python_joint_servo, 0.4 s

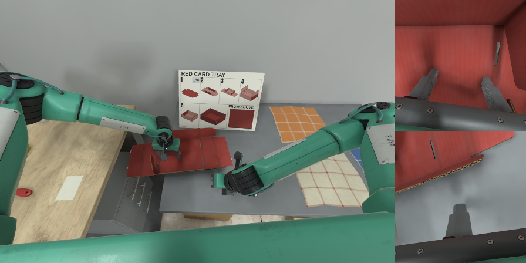R joints 77 42 -123 136 -154 60 -59, 366 -103 895, 31 30 -90, -5 -94 -33, 0. L joints 91 23 -126 101 -97 55 -109, 525 96 875, 1 0 -100, 15 99 0, 76. Torso joints 741. Base. Head -4 50. Camera 131 -7 1527, 63 -5 -77, -8 -100 0
right.servo_j([1.341, 0.727, -2.147, 2.373, -2.695, 1.040, -1.026])
right.gripper.move(0.000)
left.servo_j([1.594, 0.399, -2.197, 1.757, -1.688, 0.957, -1.905])
left.gripper.move(0.076)
torso.move(0.741)
base.move(0.000, 0.000, 0.000)
head.move(-0.076, 0.878)

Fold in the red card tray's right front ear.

right.servo_j([1.354, 0.786, -2.124, 2.336, -2.638, 0.954, -1.184])
left.servo_j([1.581, 0.394, -2.203, 1.748, -1.691, 0.950, -1.915])
